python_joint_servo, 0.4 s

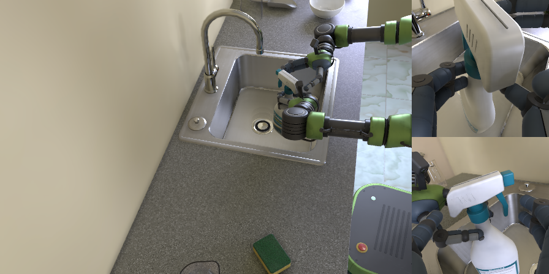R joints -5 10 67 89 -97 -1, 546 46 1059, 45 88 -14, 87 -47 -17, 100, tips 0 -59 146, 12 58 147, -12 58 147. L joints 8 4 81 68 -100 8, 549 78 1016, 56 -70 -45, -78 -62 -1, 22, tips 0 18 144, 12 -20 146, -12 -22 146. Torso joints 816. Camera 323 1001 1954, 34 -54 -77, -90 -42 -10
right.servo_j([-0.085, 0.169, 1.170, 1.545, -1.696, -0.010])
right.gripper.move(0.100)
right.move_thumb(0.000, -0.059, 0.146)
right.move_index(0.012, 0.058, 0.147)
right.move_middle(-0.012, 0.058, 0.147)
left.servo_j([0.142, 0.065, 1.417, 1.188, -1.744, 0.133])
left.gripper.move(0.022)
left.move_thumb(0.000, 0.018, 0.144)
left.move_index(0.012, -0.020, 0.146)
left.move_middle(-0.012, -0.022, 0.146)
torso.move(0.816)

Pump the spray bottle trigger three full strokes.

right.servo_j([-0.132, 0.207, 1.116, 1.546, -1.648, -0.026])
right.gripper.move(0.071)
right.move_thumb(0.000, -0.043, 0.146)
right.move_index(0.012, 0.043, 0.147)
right.move_middle(-0.012, 0.043, 0.147)
left.servo_j([0.143, 0.062, 1.425, 1.189, -1.747, 0.135])
left.gripper.move(0.008)
left.move_thumb(0.000, -0.006, 0.133)
left.move_index(0.012, 0.002, 0.136)
left.move_middle(-0.012, 0.001, 0.137)
